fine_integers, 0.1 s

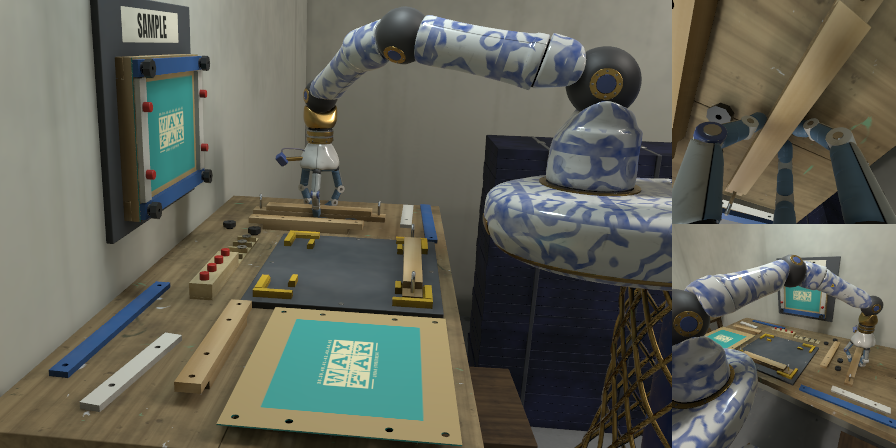R 559 -323 20, 0 0 -100, -1 -100 0, 28, tips 0 -31 147, 12 11 146, -16 11 144. Base. Camera 360 1117 384, 11 -96 -27, -99 -12 3
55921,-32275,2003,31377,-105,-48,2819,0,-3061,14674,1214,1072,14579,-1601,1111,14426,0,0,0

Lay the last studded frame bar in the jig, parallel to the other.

55934,-32224,2097,31375,-106,-45,1319,0,-1957,14274,616,182,14152,-1359,645,14305,-3,5,2
